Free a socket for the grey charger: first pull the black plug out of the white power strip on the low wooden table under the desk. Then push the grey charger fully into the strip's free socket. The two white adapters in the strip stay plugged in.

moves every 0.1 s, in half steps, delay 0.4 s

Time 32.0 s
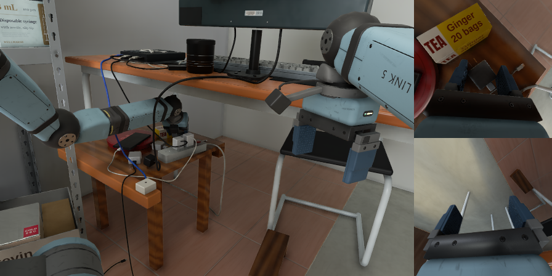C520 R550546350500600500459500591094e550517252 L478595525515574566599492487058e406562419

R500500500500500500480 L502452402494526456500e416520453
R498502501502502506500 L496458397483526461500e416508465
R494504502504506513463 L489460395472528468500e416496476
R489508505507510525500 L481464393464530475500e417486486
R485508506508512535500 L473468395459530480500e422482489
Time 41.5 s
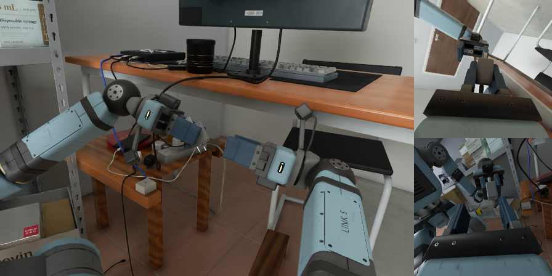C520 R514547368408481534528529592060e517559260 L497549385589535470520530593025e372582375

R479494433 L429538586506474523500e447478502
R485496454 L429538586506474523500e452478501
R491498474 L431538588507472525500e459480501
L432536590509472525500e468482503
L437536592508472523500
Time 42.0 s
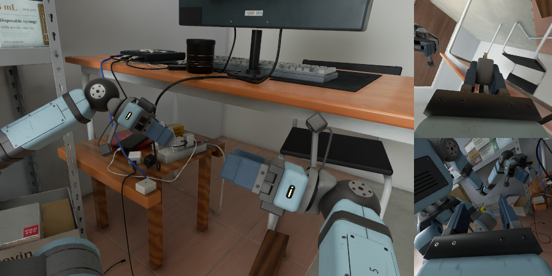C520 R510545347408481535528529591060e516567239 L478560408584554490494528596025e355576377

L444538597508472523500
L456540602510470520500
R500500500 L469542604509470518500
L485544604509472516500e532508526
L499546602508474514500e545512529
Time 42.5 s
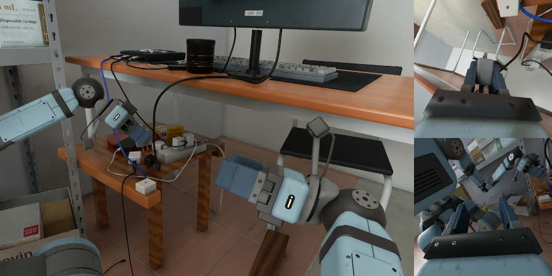C520 R509545344408480534528529592060e515568236 L460570433569571514465517592025e347571379

L508542595507476510500e550512532
L513538584507480509500e548510530
L515534569506484507500
L516530551504488505500
L519526538503494503500
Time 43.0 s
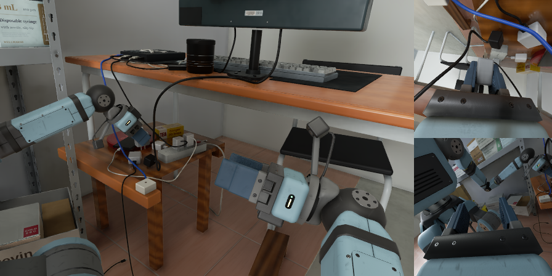C520 R509545344408480534528529592060e515568236 L457582461553577535441504581025e356573386

L520524528
L523520523500498500500
L525516522
L527510524
L527506524
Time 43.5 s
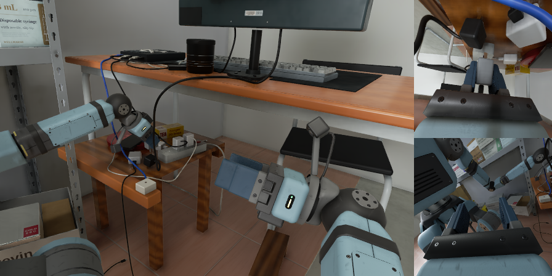C520 R509545344408480534528529592060e515568236 L461591475546578542434499575025e365574392

L525502522
L517500516
L510500507
L505500503
hold
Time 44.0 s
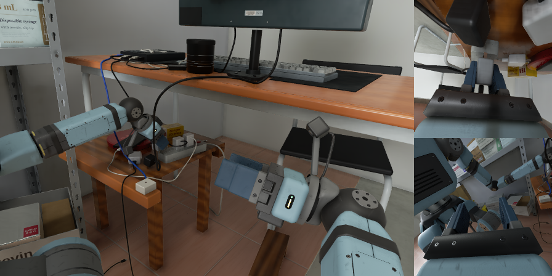C520 R509545344408480534528529592060e515568236 L468593482546578542433499574025e373574397

hold
L503498503
L508500506
L510500506
L508500506
L506500507
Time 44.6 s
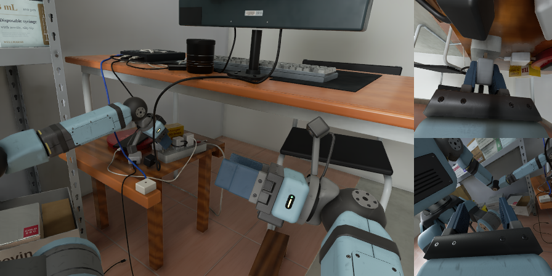C520 R509545344408480534528529592060e515568236 L470594483546578542433499575025e375574398

L506502507
L505502505
L505502503
L502504501
L500506500
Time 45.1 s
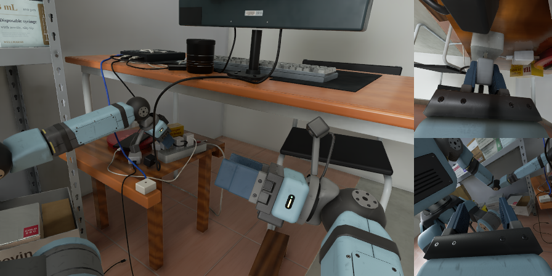C520 R509545344408480534528529592060e515568236 L472594485546578542433499574025e377574400

L498508499
L498510499
hold
L499512498
hold
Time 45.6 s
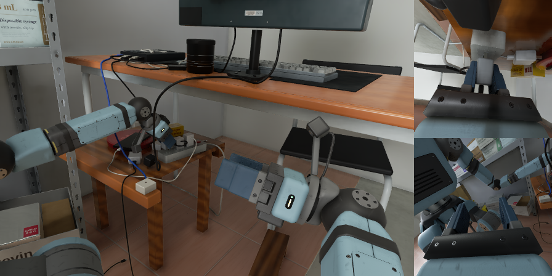C520 R509545344408480534528529592060e515568236 L473594485546578542433499575025e377574400

hold
L498506499
L498502499
L498500499
hold
L498500501
L500504500
L500506500
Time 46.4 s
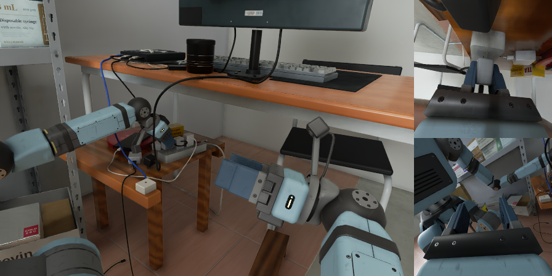C520 R509545344408480534528529592060e515568236 L472594485546578542433499575025e377574400

L500506500
hold
hold
L500504500
L500510500
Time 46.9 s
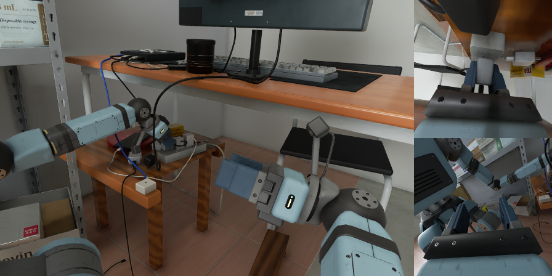C520 R509545344408480534528529592060e515568236 L472595485546578542433499575025e377574400

L500514500
L500518500
L500524500
L500526500
L500528500
L500532500
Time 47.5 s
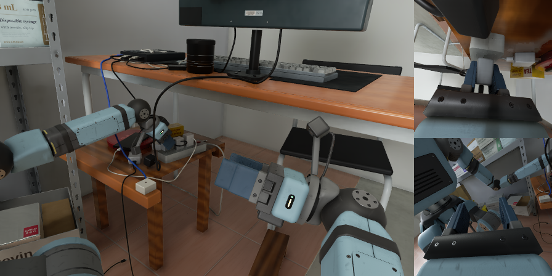C520 R509545344408480534528529592060e515568236 L472596485546578542433499575025e377574399

L500538500
L502542499
L502544499
L502544499
L500548500
